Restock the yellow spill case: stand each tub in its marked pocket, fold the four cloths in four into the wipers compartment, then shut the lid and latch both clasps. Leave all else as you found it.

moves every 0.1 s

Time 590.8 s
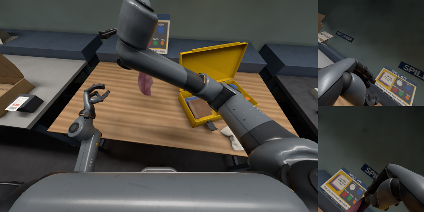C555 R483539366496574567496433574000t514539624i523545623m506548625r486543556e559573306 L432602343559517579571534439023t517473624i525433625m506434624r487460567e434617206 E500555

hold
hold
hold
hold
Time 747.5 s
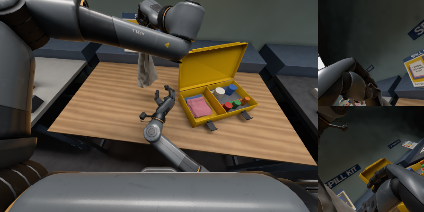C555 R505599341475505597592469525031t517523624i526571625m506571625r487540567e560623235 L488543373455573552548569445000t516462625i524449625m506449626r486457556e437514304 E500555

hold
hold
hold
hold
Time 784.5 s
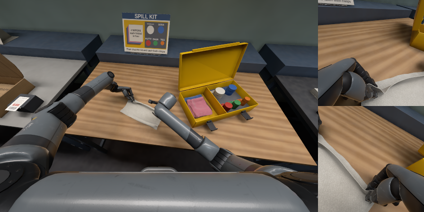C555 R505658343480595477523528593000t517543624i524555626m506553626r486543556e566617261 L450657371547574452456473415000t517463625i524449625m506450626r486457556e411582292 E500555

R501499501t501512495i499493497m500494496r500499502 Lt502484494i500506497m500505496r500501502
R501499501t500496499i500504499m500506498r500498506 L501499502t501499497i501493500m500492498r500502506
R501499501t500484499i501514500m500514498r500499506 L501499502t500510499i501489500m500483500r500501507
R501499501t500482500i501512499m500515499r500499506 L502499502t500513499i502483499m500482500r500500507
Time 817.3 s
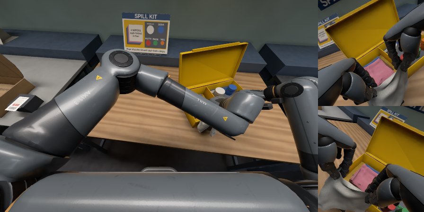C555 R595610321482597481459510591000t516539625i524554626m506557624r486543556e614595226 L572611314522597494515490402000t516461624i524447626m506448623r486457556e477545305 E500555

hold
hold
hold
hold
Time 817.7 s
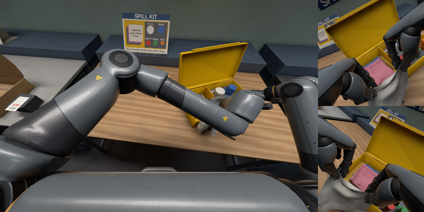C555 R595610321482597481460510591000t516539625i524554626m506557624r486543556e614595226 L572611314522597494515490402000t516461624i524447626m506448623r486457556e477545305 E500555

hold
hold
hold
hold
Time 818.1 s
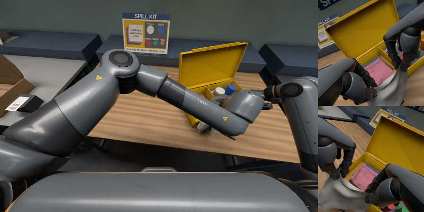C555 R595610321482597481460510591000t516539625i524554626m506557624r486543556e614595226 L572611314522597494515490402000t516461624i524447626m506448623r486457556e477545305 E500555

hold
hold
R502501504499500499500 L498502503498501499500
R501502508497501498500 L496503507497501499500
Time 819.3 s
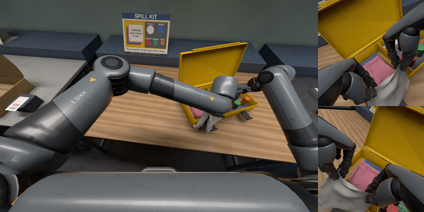C555 R592616334486593466463527589000t516539624i524554626m506557624r486543556e617591244 L569617327527594477511473404000t517461624i524447626m506447623r486457556e468551308 E500555

R499511514497501498500 L494512513497501499500e493505501
R499510513498500498500e496500514 L495512512498500499500e495506501
R499511511499500498500 L495512511498500499500
R499512510499500499500 L495513510498500500500
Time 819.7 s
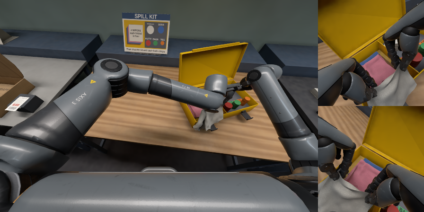C555 R590621339487592462463531588000t516539624i524554626m506557624r486543556e615591250 L568622332528592473510469405000t517461624i524447626m506447623r486457556e467553308 E500555

R500511511499501499500 L495512510498500500500
R500511511 L495513510
R500512510500500499500 L495514510
R500513509 L496514508
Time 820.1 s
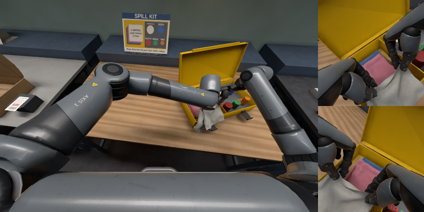C555 R589626343487591461464533587000t516539624i524554626m506557624r486543556e613592254 L566627336528592472510468406000t517461624i524447626m506447623r486457556e467556308 E500555

R501512508 L496513507
R501511508502500499500 L496513507501500500500
R501511507 L496513507502500500500
R501511506 L496512506
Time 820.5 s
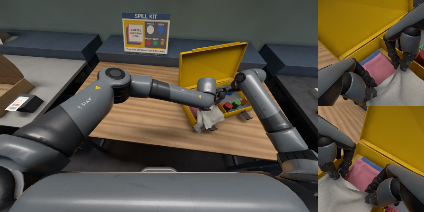C555 R588632346487591462463532587000t516539624i524554626m506557624r486543556e612593256 L565633339528592473510469406000t517461624i524447626m506447623r486457556e467559307 E500555

R501510506501501500500 L496510505501500501500
R502508505 L497508505
R502504503501500499500 L498505503
hold
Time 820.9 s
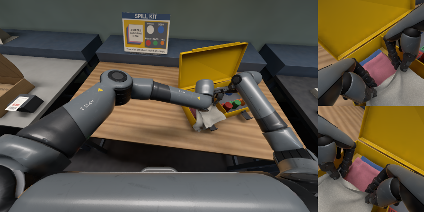C555 R588635348487592462463531588000t516539624i524554626m506557624r486543556e610594257 L565636341528592473511469405000t517461624i524447626m506447623r486457556e468561307 E500555

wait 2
R503499501 L498501500
Rt503520493i499487496m500495498r500500501 L498501500
R503498501t502508496i500497498m500501499r500499504
R503497500t501492499i501511501m500509501r500498508
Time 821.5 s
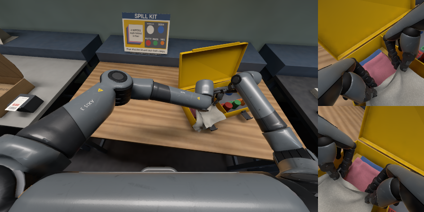C555 R588635348487592462463531588001t516539624i524554626m506558624r487542558e610594257 L565636341528592473511470405000t517461624i524447626m506447623r486457556e468561307 E500555

R503496500t501484499i501515499m500513501r500500507
R502496500t500483500i502519498m500511501r500500506
R501496500t500489500i501511497r500499504
R501495499t500497500m500501500
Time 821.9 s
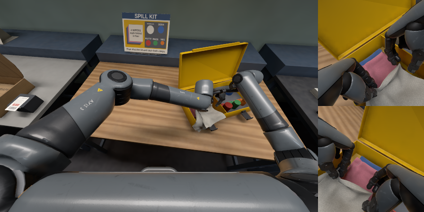C555 R589634348487592463464531588029t517524624i525569625m506570625r487541565e611594257 L564636341528592473511470405000t516461624i524447626m506447623r486457556e468561307 E500555

R501491499
R502488499
R503487499501500500500
R503488499502499500500
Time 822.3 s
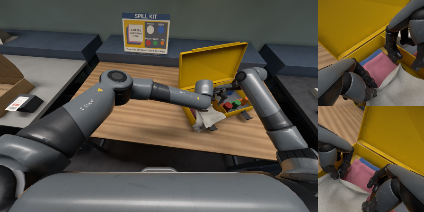C555 R590629348487592463464530588031t517523624i526571624m506570625r487540567e612593257 L564636341528592473511470405000t516461624i524447626m506447623r486457556e468561307 E500555

R504490498503498500500
R505492496504498500500
R505494494506497500500
R506494493507496499500
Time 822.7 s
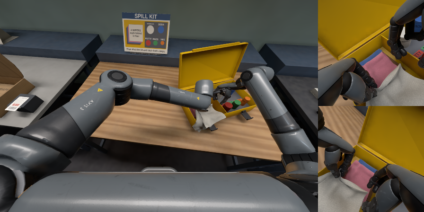C555 R591626347488594468462526589031t517523624i526571624m506570625r487540567e614592253 L564636341528592473510470405000t516461624i524447626m506447623r486457556e468561307 E500555

R506494492509495499500
R507493491511494499500
R508493490511494499500
R509493490510494499500
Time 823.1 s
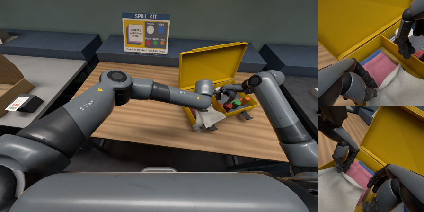C555 R595623343492598483454512588031t517523624i526571624m506570625r487540567e615593244 L564636341528592473510470405000t516461624i524447626m506447623r486457556e468561307 E500555

R508493491510494499500
R508493491511494499500
R508494490511494500500
R509496488511495501500
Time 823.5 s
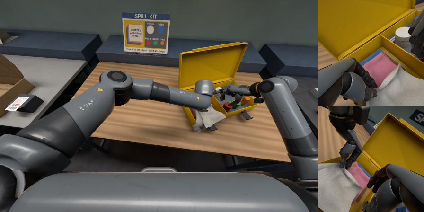C555 R598620340495600497447500585031t517523624i526571624m506570625r487540567e615594235 L564636341528592473510470405000t516461624i524447626m506447623r486457556e468561307 E500555

R510498486510495503500
R511501484510496504500
R512503482510496505500
R512505480510497507500
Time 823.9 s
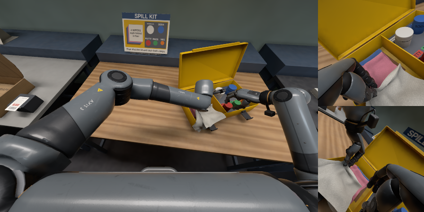C555 R603620335490599513442484580031t517523624i526571624m506570625r487540567e611598224 L564636341528592473510470405000t516461624i524447626m506447623r486457556e468561307 E500555

R513506479509497508500
R513507479509497508500
R513507479509497508500
R513507479509497508500
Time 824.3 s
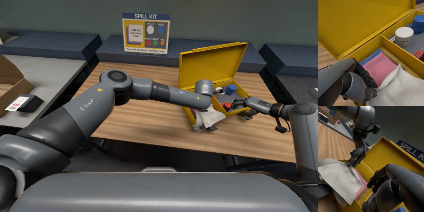C555 R609623325477593528442464573031t517523624i526571624m506570625r487540567e605602215 L564636341528592473510470405000t516461624i524447626m506447623r486457556e468561307 E500555

R512507480509497508500
R512507480509498508500
R512507480509497508500
R512507481509497508500
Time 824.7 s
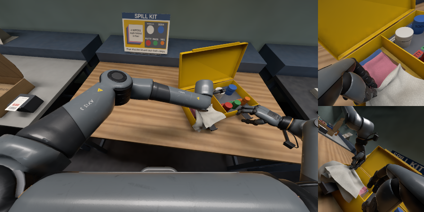C555 R614625317465585540444447564031t517523624i526571624m506570625r487540567e599605211 L564636341528592473510470405000t516461624i524447626m506447623r486457556e468561307 E500555

R510509483509497508500
R506512488508497507500
R501514496507498507500
R496515502506498506500
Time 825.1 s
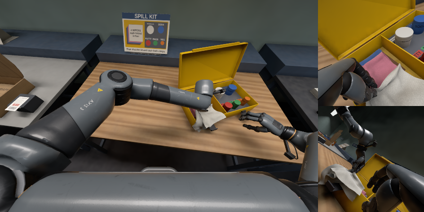C555 R616630312454575549449433554031t517523624i526571624m506570625r487540567e595608212 L564636341528592473511470405000t516461624i524447626m506447623r486457556e468561307 E500555

R494515505505498505500
R494513506504498504500
R494513506503499503500
R494512506503499503500
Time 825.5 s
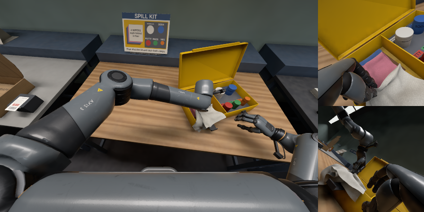C555 R614636314448568552452427548031t517523624i526571624m506570625r487540567e593611216 L564636341528592473511470405000t516461624i524447626m506447623r486457556e468561307 E500555

R495510505503499503500
R496507504502500502500
R498504502501500501500
R499501500
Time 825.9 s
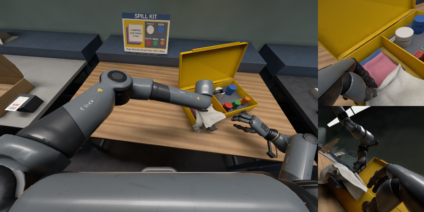C555 R612639316446564554454424545031t517523624i526571624m506570625r487540567e592612219 L564636341528592473511470405000t516461624i524447626m506447623r486457556e468561307 E500555

hold
hold
R496500502t500496500i500504500m500504500
R492500505
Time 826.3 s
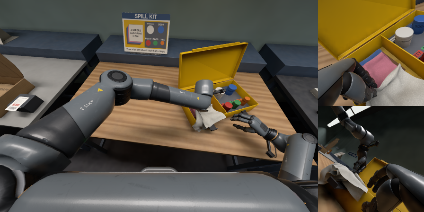C555 R611639317446564554454424545035t517521624i526573624m506572625r487540567e592612219 L564636341527592473511470405000t516461624i524447626m506447623r486457556e468561307 E500555

R489500507
R487499508
R487500508m500501500
R487500508
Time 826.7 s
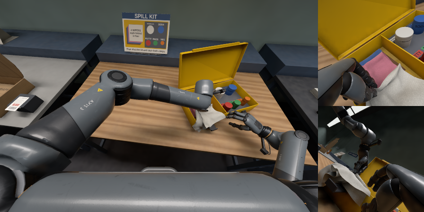C555 R606639320446565554454424545039t517519624i526575624m506575625r487540567e590614219 L564636341528592473511470405000t516461624i524447626m506447623r486457556e468561307 E500555

R487500508
R488499508
R489499508
R490500508
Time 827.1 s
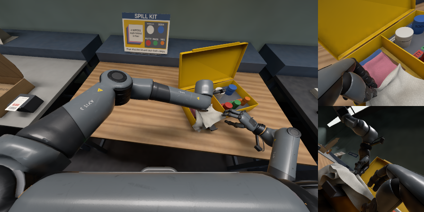C555 R600639324446565554454424545040t517519624i526575624m506575625r487540567e588615220 L564636341528592473511470405000t516461624i524447626m506447623r486457556e468561307 E500555

R491500508
R492499508
R493497507
R494494505
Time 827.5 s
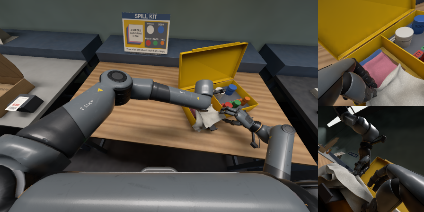C555 R597638327446564554454424545040t517519624i526575624m506575625r487540567e587615221 L564636341528592473511470405000t516461624i524447626m506447623r486457556e468561307 E500555

R496492503
R498491501
R500490500
R500489501
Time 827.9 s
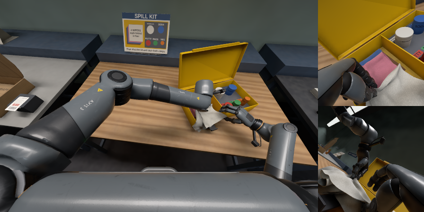C555 R596634327446565554454424545040t517519624i526575624m506575625r487540567e587615221 L564636341528592473511470405000t516461624i524447626m506447623r486457556e468561307 E500555

R498490502
R497493503
R497495504
R497496504
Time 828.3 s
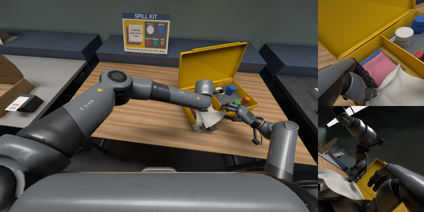C555 R595631329446565554454424545040t517519624i526575624m506575625r487540567e587615221 L564636341528592473511470405000t516461624i524447626m506447623r486457556e468561307 E500555

hold
R499499501
hold
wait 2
R498501499
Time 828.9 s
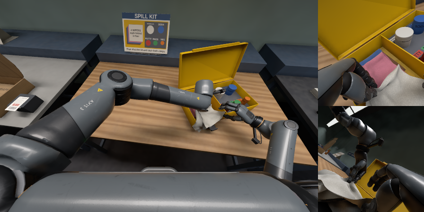C555 R595631329446564554454424545040t517519624i526575624m506575625r487540567e587615221 L564636341528592473511470405000t516461624i524447626m506447623r486457556e468561307 E500555

R497502499
R496502499
R496502499
R496502499
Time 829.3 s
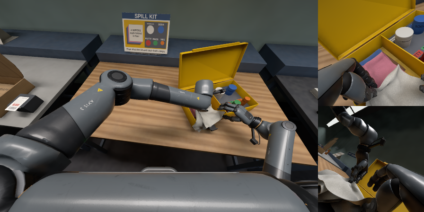C555 R593632329446564554454424545040t517519624i526575624m506575625r487540567e586616220 L564636341528592473511470405000t516461624i524447626m506447623r486457556e468561307 E500555

R497502500
R498501500
hold
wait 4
R500501499t500504500i500498500m500496500
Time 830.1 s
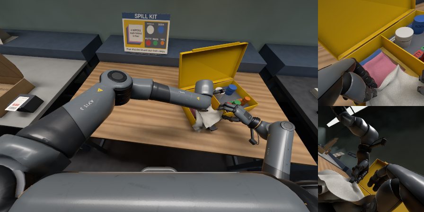C555 R593632329446564554454424545039t517519624i526575624m506575625r487540567e586616220 L564636341528592473511470405000t516461624i524447626m506447623r486457556e468561307 E500555

R501502499t500505500i500496500m500495500
R501503499t500505500m500495500
R501502499t500504500i500496500m500495500
R501502499t500504500i500496500m500495500
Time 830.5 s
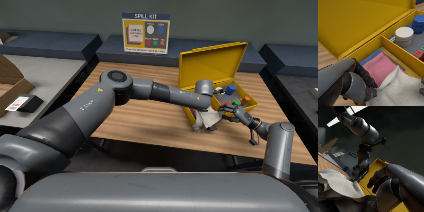C555 R593633328446564554454424545028t517525624i526570624m506568625r487540567e586616220 L564636341528592473511470405000t516461624i524447626m506447623r486457556e468561307 E500555

R501502498t500504500i500496500m500495500
R501502499t500504500i500496500m500495500
R501503499t500504500i500496500m500495500
R501502499t500504500i500496500m500494500
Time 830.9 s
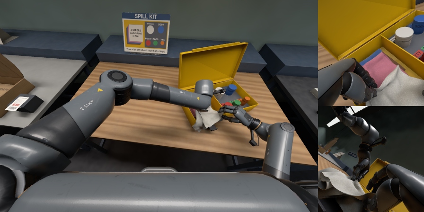C555 R594634328446564554454424545017t517530624i525565624m506562625r487540567e586616220 L564636341528592473511470405000t516461624i524447626m506447623r486457556e468561307 E500555

R501502499t500504500i500496500m500494500
R501502499t500504500i500496500m500494500
R501502499t499504500i500496500m500494500
Rt499504500i500496500m500494499
